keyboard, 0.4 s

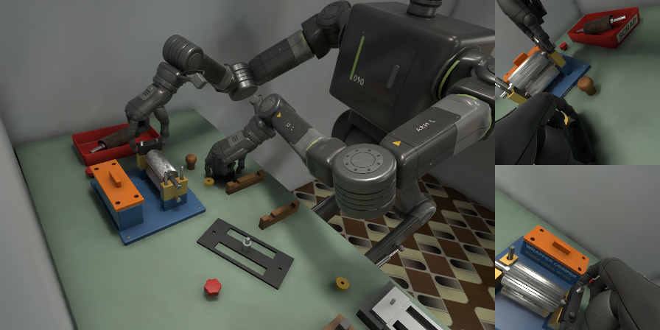R -177 433 620, 4 100 -7, -79 -1 -62, 35, tips 16 12 124, 15 79 126, 6 45 63, -10 42 56, -22 42 51. L 10 523 660, -3 100 8, 95 0 31, 48, tips 15 -4 124, 15 -89 126, 6 -44 74, -10 -40 66, -22 -39 60. Base. Camera 544, 9 60 80, 99 -14 0

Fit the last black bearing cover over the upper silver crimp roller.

R> f3 x15 thumb 0 -5 0 index -1 4 1 L> x2 thumb -1 -4 0 index 0 3 0
